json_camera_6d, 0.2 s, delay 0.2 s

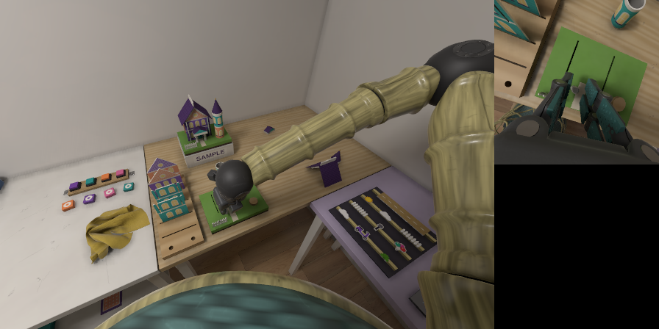R -69 133 623, -18 43 88, 87 -35 35, 24. Base. Head 5 45. Camera 620, 0 -71 -70
{"arm": {"position": [-0.069, 0.133, 0.623], "rotation": [-0.463, -0.830, 0.312, 0.868, -0.352, 0.351], "gripper": 0.024}, "base": [0.000, 0.000, 0.000], "head": [0.081, 0.781]}

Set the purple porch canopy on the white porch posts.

{"arm": {"position": [-0.041, 0.059, 0.623], "rotation": [-0.374, -0.863, 0.340, 0.917, -0.289, 0.275], "gripper": 0.057}, "base": [0.000, 0.000, 0.000], "head": [0.081, 0.781]}
